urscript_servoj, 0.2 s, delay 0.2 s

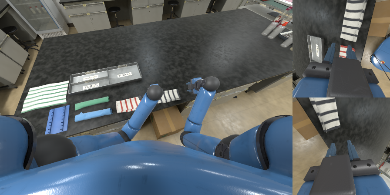R joints 18 9 129 12 -107 -111, 519 -314 993, 54 3 -84, 83 15 53, 38. L joints -44 14 122 -18 -105 -49, 473 -67 994, 55 -11 -83, -83 -15 -53, 38. Torso joints 660. Base. Head 0 60. Camera 98 -3 1569, 50 0 -87, 0 -100 0
servoj([0.3137, 0.1606, 2.2482, 0.2024, -1.8655, -1.9359]) # right
rq_move(151) # right
servoj([-0.7610, 0.2384, 2.1220, -0.3152, -1.8261, -0.8550]) # left
rq_move(151) # left
set_torso([0.660])
set_base([0.000, 0.000, 0.0000])
set_head([0.0008, 1.0459])

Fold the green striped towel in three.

servoj([0.3130, 0.1602, 2.2497, 0.2018, -1.8661, -1.9355]) # right
servoj([-0.7569, 0.2381, 2.1249, -0.3087, -1.8276, -0.8545]) # left
set_base([-0.026, 0.042, -0.0001])
